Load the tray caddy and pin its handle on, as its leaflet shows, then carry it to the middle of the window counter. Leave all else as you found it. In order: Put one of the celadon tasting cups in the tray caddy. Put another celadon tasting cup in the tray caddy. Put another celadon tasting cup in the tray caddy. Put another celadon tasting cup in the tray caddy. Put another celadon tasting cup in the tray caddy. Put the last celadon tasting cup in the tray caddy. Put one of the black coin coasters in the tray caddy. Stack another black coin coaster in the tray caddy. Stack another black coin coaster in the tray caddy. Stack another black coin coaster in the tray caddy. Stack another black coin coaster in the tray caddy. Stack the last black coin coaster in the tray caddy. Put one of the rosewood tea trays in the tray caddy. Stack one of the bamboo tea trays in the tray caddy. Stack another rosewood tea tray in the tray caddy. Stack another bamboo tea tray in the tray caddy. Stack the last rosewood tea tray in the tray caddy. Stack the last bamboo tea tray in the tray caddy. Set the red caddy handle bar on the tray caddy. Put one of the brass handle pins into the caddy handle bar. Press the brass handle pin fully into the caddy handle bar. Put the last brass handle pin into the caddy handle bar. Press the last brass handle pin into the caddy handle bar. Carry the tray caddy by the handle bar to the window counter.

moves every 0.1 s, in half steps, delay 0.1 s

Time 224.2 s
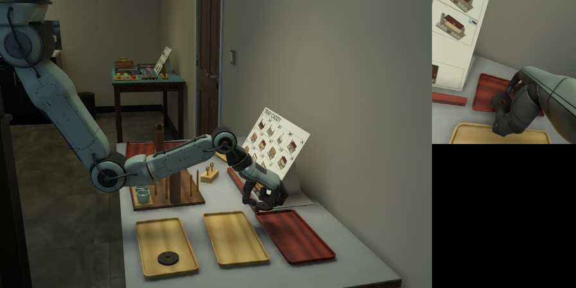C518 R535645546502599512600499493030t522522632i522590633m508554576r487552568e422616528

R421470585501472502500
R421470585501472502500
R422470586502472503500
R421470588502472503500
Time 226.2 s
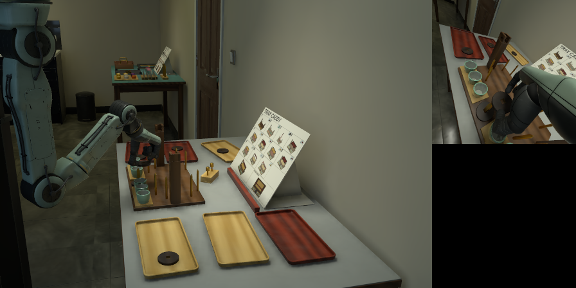C518 R431640611491599507558499581030t522522632i522590633m508554576r487552568e375627522

hold
R497504502
hold
hold
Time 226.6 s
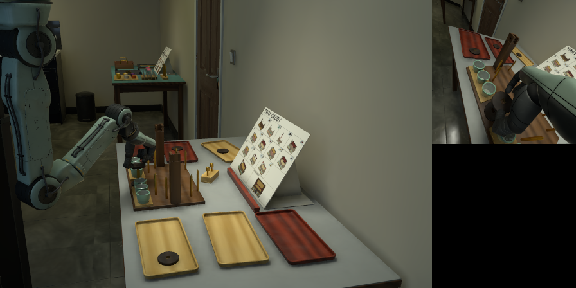C518 R428642612491599507556499583030t522522632i522590633m508554576r487552568e374627520

R502506499504498505500
R504514499506498508500
R503520498505500506500
R502522499
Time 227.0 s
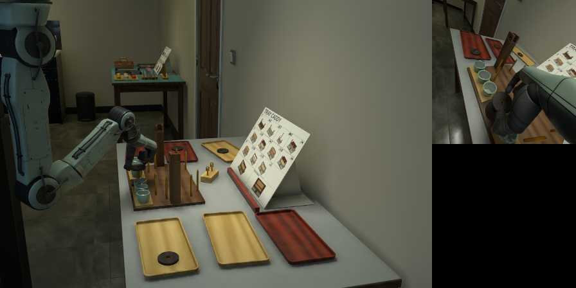C518 R429645612486599510556499583030t522522632i522590633m508554576r487552568e373627519

R500526500
R498532501t499505498
R500540500
R500544500
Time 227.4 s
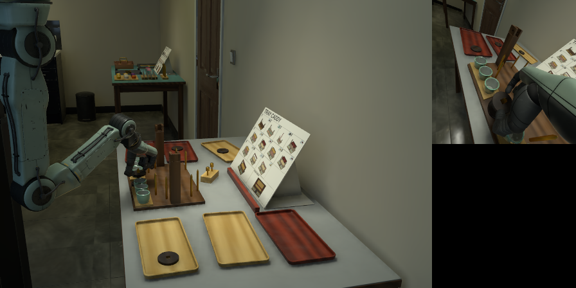C518 R429652612486599510556500583030t521522631i522590633m508554576r487552568e371626517

R500536500
R499524498
R499512498
hold
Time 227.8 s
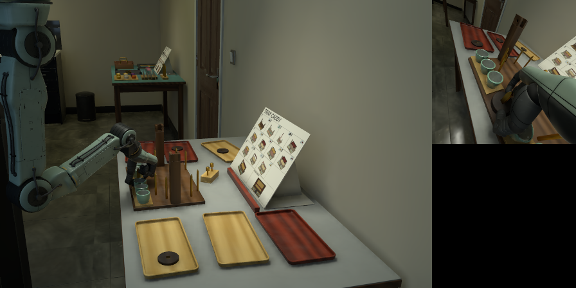C518 R429658612486599510556499583030t521522631i522590633m508554576r487552568e370626515

hold
R500500500t500503500i500498500
R500498500t500499500i500499500
Rt500499501i500501501
R501494502t499499502i500501502
R501466502t499498503i499502503m500500501r500500501
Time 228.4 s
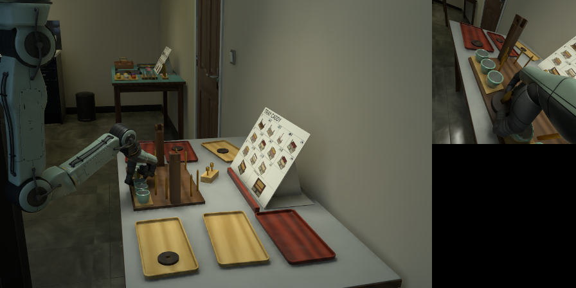C518 R429657612487599510556499583032t521521632i522591634m508554576r487552568e370626516

R496434505t499498504i499502504m500499506r500498505
R483422528t499498503i499502502m500500507r500497508
R470430553499498498500t500498502m500500507r500497508
R456462578t500499501m500500507r500499506
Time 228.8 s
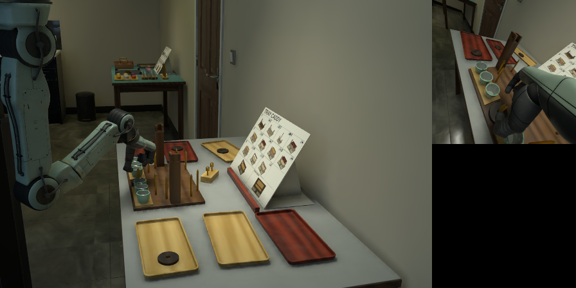C518 R425642618488599510556498583035t520519636i521593637m508553583r487549575e376627522

R448494594497500500500t501499500m500499506r500500504
R446508601m500499505r500500503
R447512603
R457512605
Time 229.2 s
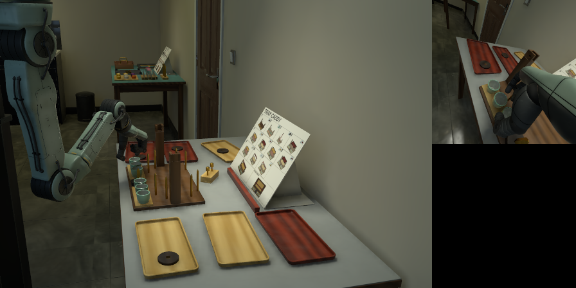C518 R413642640488599508556500583035t521518636i521593637m508552589r487548579e381626536

R469512609500500500500
R483514610
R498514614502500499500
R513512613502500499500
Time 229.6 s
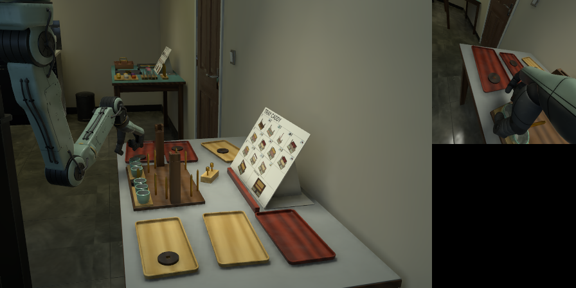C518 R409645665488599507556501583035t521518636i521594637m508552590r487548579e384622555

R522510609
R524510602502500499500
R525512589
R518520557
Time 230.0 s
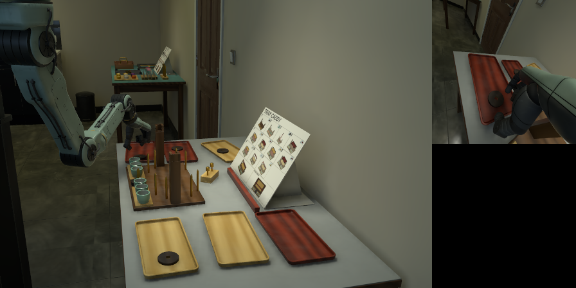C518 R414648687489599506555501583035t521518636i521594637m508552590r487548579e388612575

R509526526
R505518506
hold
hold
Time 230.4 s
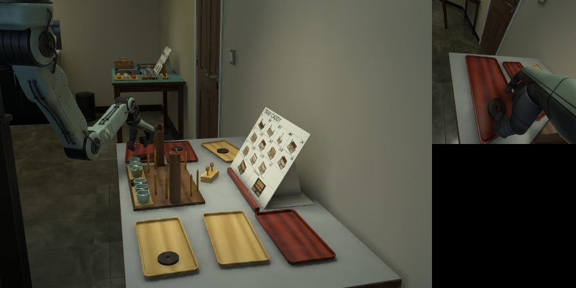C518 R415651691489599507556500583035t521518636i521594637m508552590r487548579e389611577

hold
R503532500499500498500
R503558500
R500552500500500497500
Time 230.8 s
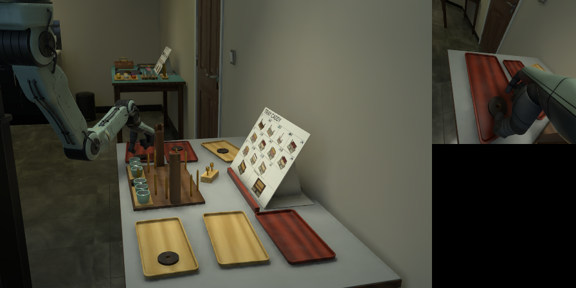C518 R415658691489599506556501583035t521518636i521594637m508552590r487548579e389611576

R500532500
R500514500
R502504499500500500500
hold
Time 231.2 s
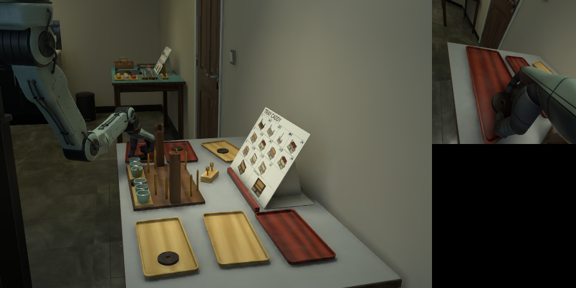C518 R415662691490599507556500583035t521518635i521594637m508552590r487548580e388612576

Rt500502497i500499497
Rt501505493i501495493
hold
R500500500t500500501i500499501
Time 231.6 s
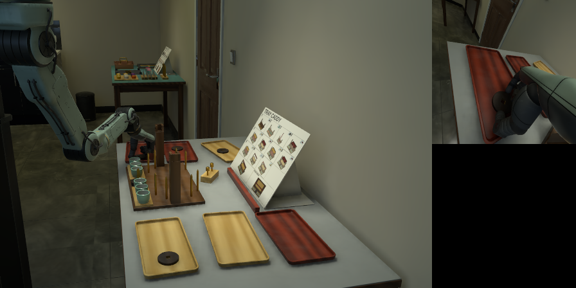C518 R415662691490599507556500583030t522522630i522590631m508552590r487548580e389612576

Rt499501503i499499503m500500498r500500499
Rt499502504i500498503m500499496r500500496
Rt500503501
Rt500503499i500497499m500500496r500500496
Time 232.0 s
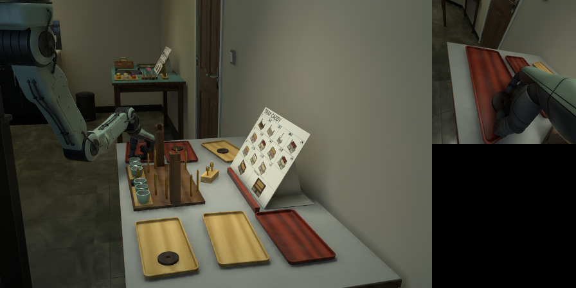C518 R415662691491599507556499583030t521522634i521591634m508551586r487548576e388612576

Rm500500496r500500497
Rr500501497
Rm500501497
R500500497
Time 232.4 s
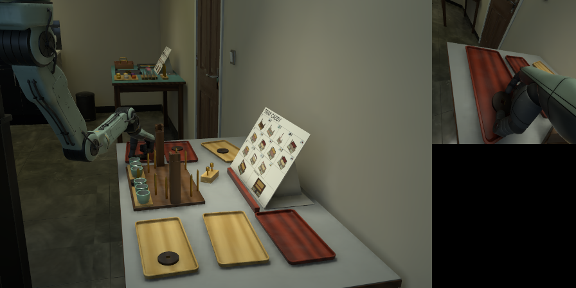C518 R415662691491599507556499583030t521522632i521590633m508552582r487549573e388612576

R500490497m500501498r500501499
R499476496i500497499
R494464482500504500500t501503499r500501499
R491458464500510500500t501504499i501496499m500500498r500501498
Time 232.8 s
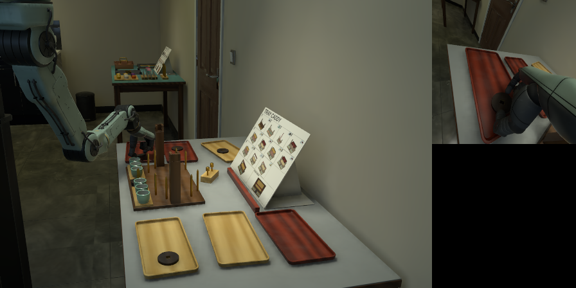C518 R415657689491599507557499582030t521522632i521590633m508553580r487550572e388613574

R487450442500514500500m500501497r500501497
R482440426498518501500r500501497
R479434413498520501500m500501498
R480432407498522501500m500500498r500500498
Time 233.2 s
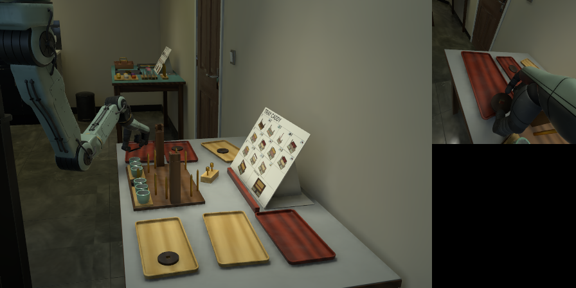C518 R411644674492599509567499574030t521522632i522590633m508554577r487551569e384618564

R487438400497524500500r500500499
R495448391496526501500
R512466383496530501500
R529486380496532501500
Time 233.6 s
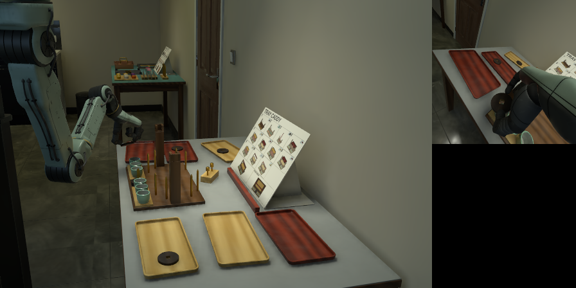C518 R410633650494599511581499559030t521522632i522590633m508554576r487551568e381623550

R542506383497530502500
R551522389498530501500
R556530392497530500500
R556530395497528500500
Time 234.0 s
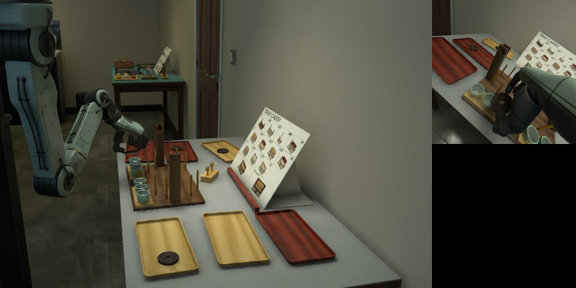C518 R421636625495599512592500538030t521522632i522590633m508554576r487551568e379626532

R544530416497522500500
R527530447497514500500
R515522474499508498500
hold
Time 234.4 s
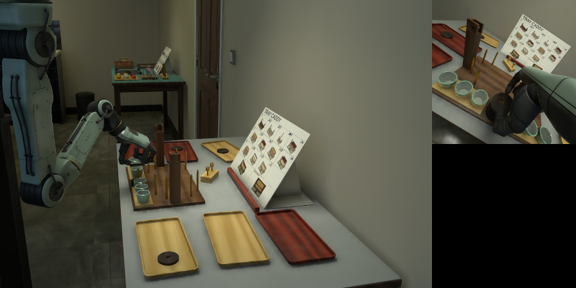C518 R428642612496599512596500527030t521522632i522590633m508554576r487551568e376627521

hold
R500500500497500500500
hold
hold
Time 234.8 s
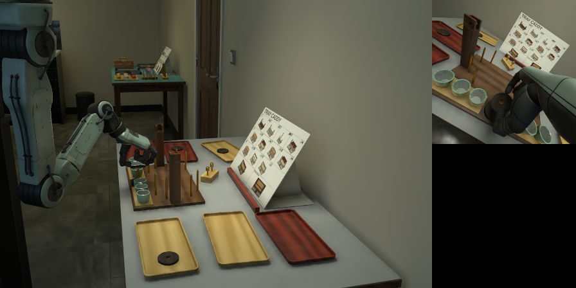C518 R428642611497599511596500527030t521522632i522590633m508554576r487551568e376627522

R500502500504500499500
R502502499511500502500
R503502498515500504500
R502504496515502504500
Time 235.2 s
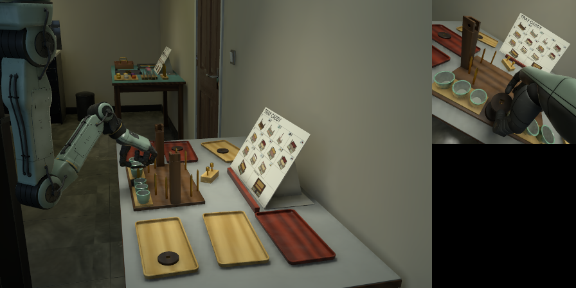C518 R429643612495598518596499527030t521522632i522590633m508554576r487551568e374627518

R500506497514502502500
R500510500511500502500
R502516499507500502500
R502522499
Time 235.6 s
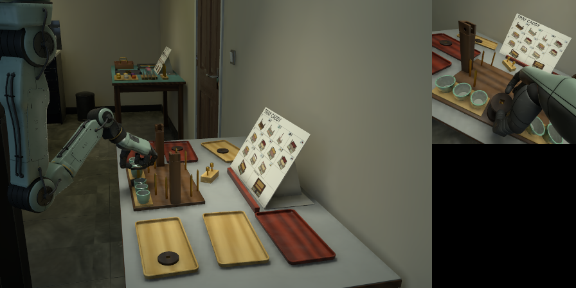C518 R429645612494596526596499526030t521522632i522589633m508554576r487551568e372626513

R500532500t501505499
R500544500502500499500i500497499
R500544500
R500534500
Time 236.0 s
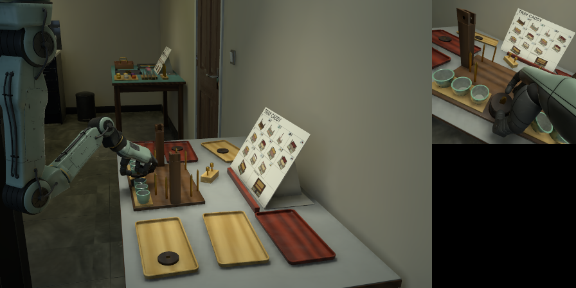C518 R429653611494596526596499526030t522522632i522589633m508554576r487551568e370626509

R500520500
R501508502
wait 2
Rt500504499i500498499
R501500502t500501500i500499500
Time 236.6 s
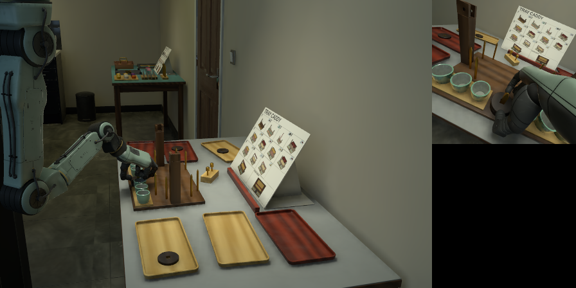C518 R429655611494596526596499526030t522522632i522589633m508554576r487551568e370626509

Rt500500501i500500501
R500496500t500499502i500501502
R500474500t499499502i499502503
R502450499t499498502i499503503m500500501r500499501
R506438498t498498502m500499507r500498506
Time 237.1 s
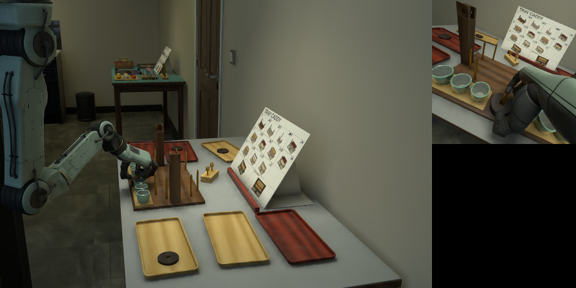C518 R429651612494596527596499526032t521520634i521591635m508554576r487551568e371626510

R514436495i500502502m500498509r500497508
R534436485498502501500i500502501m500498509r500498508
R553438475497502500500t501500500m500500507r500499506
R572442466r500500504
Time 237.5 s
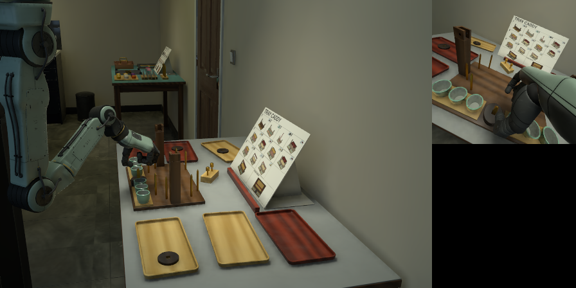C518 R434637609494596527597499525034t520519636i521593638m508551585r487548576e373627518

R585446460497502500500m500501503
R595446456494502499500
R597446456494502499500r500500501
R597446456
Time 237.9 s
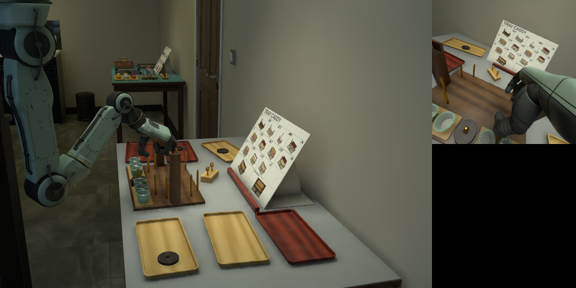C518 R454625600494597524597500525035t521519636i521594638m508552589r487548579e384626530

R596446455496504498500
R595448450
R592450443496504498500
R579466425494504499500
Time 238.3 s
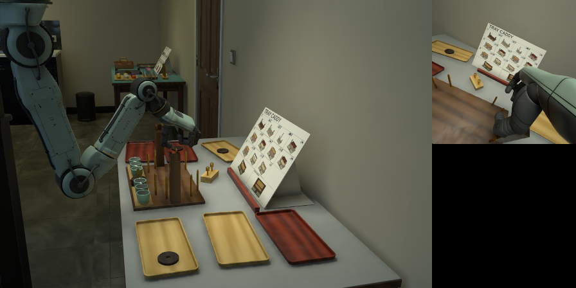C518 R475613589495597523597500523035t521519636i521594638m508552589r487548580e403622537

R563484407494502499500
R533510395496502498500
R505530391496504498500
R486542392496504498500
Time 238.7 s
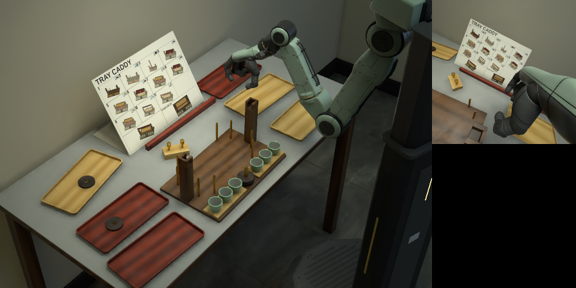C541 R525829715487598484424500564035t521519636i521594638m508552589r487548580e605840674

R598548547504504498500
R598552545504502498500
R598552545504502496500
R598552545
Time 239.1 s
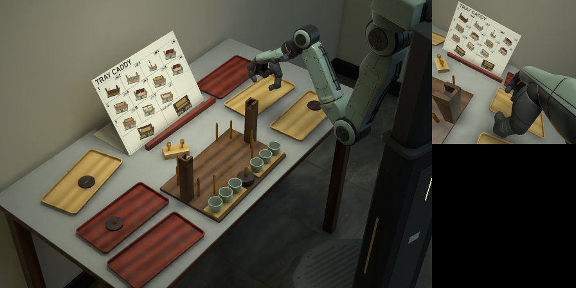C541 R547840727488598487425499566035t521519636i521594638m508552589r487548580e619843666

R598552545502502496500
R598552545504504496500
R598550547504504496500
R598552547
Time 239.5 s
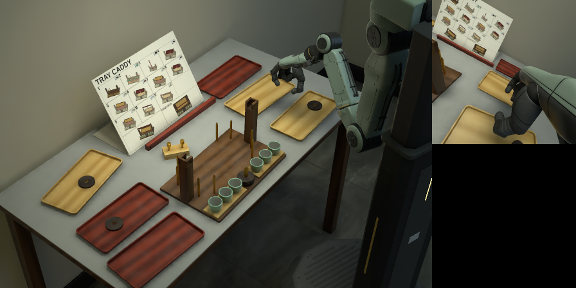C541 R570851737489599489426499567035t521519636i521594638m508552589r487548580e626844659

R598552545502502496500
R592550543504502494500
R582544539
R554540526502502496500
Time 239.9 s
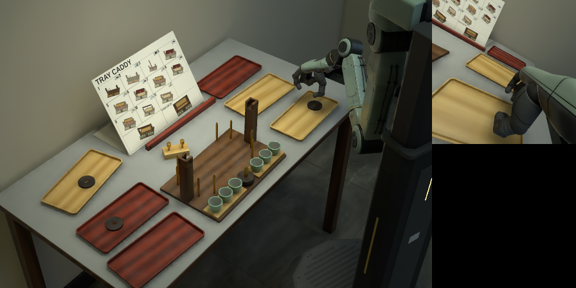C541 R591862747490599491427499568035t521519636i521594638m508552589r487548580e627844658

R524536512
R506522504
R500508500
R500500500
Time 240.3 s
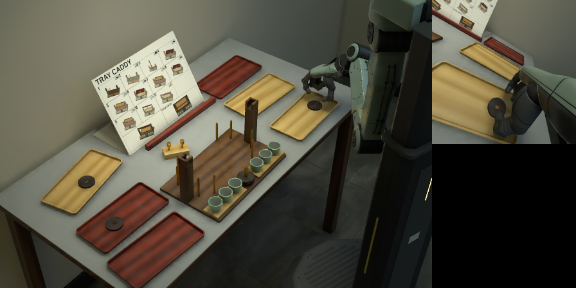C541 R596869749491599491427500569035t521519636i521594638m508552589r487548580e627844657

hold
hold
hold
R498530502500506500500
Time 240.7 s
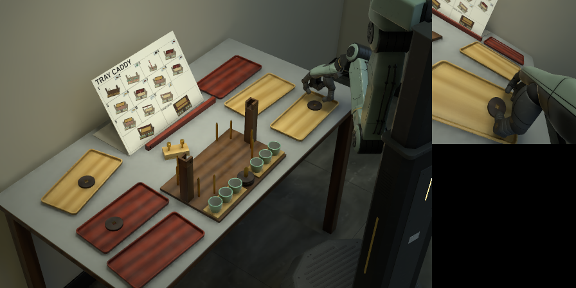C541 R596869749492599491427500569035t521519636i521594638m508552589r487548580e627844657

R498556504500510500500
R498550502500508500500
R498532498
R500516498
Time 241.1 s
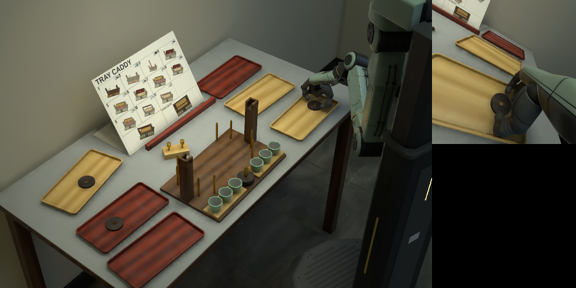C541 R596878750491599491431500573035t521519636i521594638m508552589r487548580e627844653

hold
hold
Rt499501497i500499497
Rt500504493i501495493
Rt501505494
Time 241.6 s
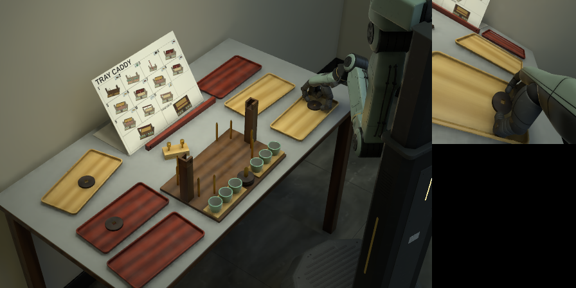C541 R596879750491599492431500573034t521520634i521593636m508552589r487548580e627844653

Rt501503497i500500501
Rt500500503i500499502r500500499
Rt499501503i500497502m500500497r500500497
Rt499502502m500500496r500500496
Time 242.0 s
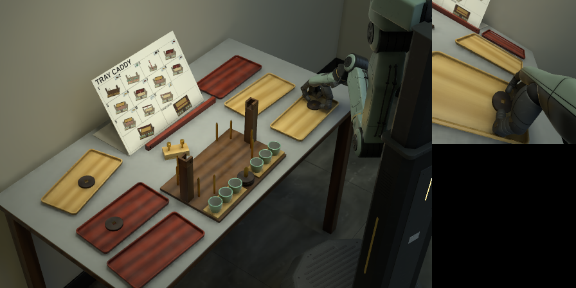C541 R596879750491599492431500573030t521522631i521591634m508552589r487548579e627844652

Rt500503499i500497498
Rm500500496r500500496
Rm500500496
Rt500504499i500497499m500500496r500501497
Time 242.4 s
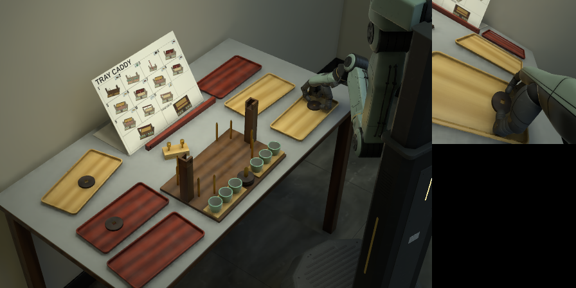C541 R596879750491599492431500573030t521522632i521590632m508553584r487548575e627844652

R500498500
R498488500
R494476498m500501499r500501498
R476472492t501504499i501496499m500501498
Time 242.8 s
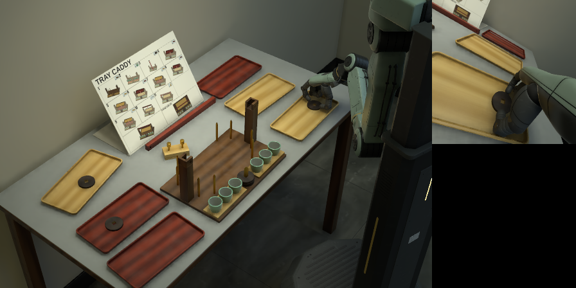C541 R596877750491599492431500573029t521523632i521590632m508552581r487549572e627844653

R456472484
R430472474t501505499i501495499m500500497r500501497
R408470463
R398468459m500501497
